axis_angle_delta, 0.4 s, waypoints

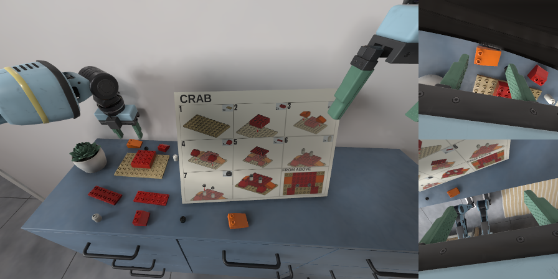R 458 -242 307, 0 0 -100, 0 -100 0, 110. L 660 314 59, 14 1 -99, 4 -100 0, 61. Base. Camera 243 4 436, 73 4 -68, 5 -100 0

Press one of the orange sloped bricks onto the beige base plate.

right position: 0.0 0.0 0.0
left position: 0.1 -0.1 -4.4; rotation: 0.07 -1.00 -0.03 0.4
base: 0.0 0.0 0.0
